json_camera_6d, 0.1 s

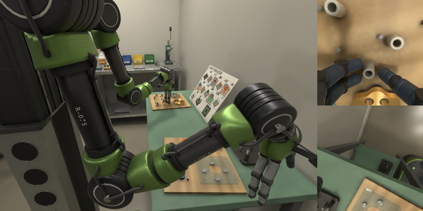R 289 181 417, 20 89 40, -84 37 -40, 126, tips 0 -75 146, 12 74 147, -12 74 147. L 75 -38 1256, 3 91 41, 25 -40 88, 20, tips 0 19 146, 12 -18 146, -12 -18 146. Base. Camera 515, -3 -91 -41
{"right": {"position": [0.289, 0.181, 0.417], "rotation": [0.504, 0.255, -0.825, -0.840, 0.368, -0.399], "gripper": 0.126, "thumb": [0.000, -0.075, 0.146], "index": [0.012, 0.074, 0.147], "middle": [-0.012, 0.074, 0.147]}, "left": {"position": [0.075, -0.038, 1.256], "rotation": [-0.967, -0.074, 0.242, 0.251, -0.402, 0.881], "gripper": 0.020, "thumb": [0.000, 0.019, 0.146], "index": [0.012, -0.018, 0.146], "middle": [-0.012, -0.018, 0.146]}, "base": [0.000, 0.000, 0.000]}

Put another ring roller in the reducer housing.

{"right": {"position": [0.289, 0.181, 0.417], "rotation": [0.506, 0.256, -0.824, -0.839, 0.369, -0.400], "gripper": 0.126, "thumb": [0.000, -0.075, 0.146], "index": [0.012, 0.074, 0.147], "middle": [-0.012, 0.074, 0.147]}, "left": {"position": [0.074, -0.038, 1.256], "rotation": [-0.967, -0.074, 0.242, 0.251, -0.402, 0.880], "gripper": 0.011, "thumb": [0.000, 0.015, 0.146], "index": [0.012, -0.014, 0.147], "middle": [-0.012, -0.013, 0.146]}, "base": [0.000, 0.000, 0.000]}
